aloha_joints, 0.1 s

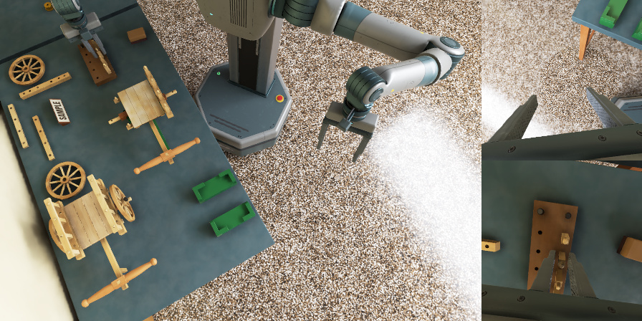R joints 88 92 -93 133 -94 86 -13, 365 -472 52, 0 0 -100, -81 59 0, 26. L joints 113 91 -89 128 90 -100 36, 430 519 220, 28 11 -95, 1 -99 -11, 100. Torso joints 623. Base. Camera 853 395 1136, -28 -14 -95, -43 90 0
[1.970, 1.582, -1.552, 2.236, 1.562, -1.746, 0.628, 0.78, 1.538, 1.601, -1.631, 2.320, -1.637, 1.500, -0.223, 0.20, 0.623, 0.000, 0.000, 0.000]

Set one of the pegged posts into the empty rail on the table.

[1.970, 1.583, -1.552, 2.236, 1.562, -1.746, 0.628, 0.78, 1.538, 1.599, -1.631, 2.318, -1.636, 1.501, -0.224, 0.00, 0.623, 0.000, 0.000, 0.000]
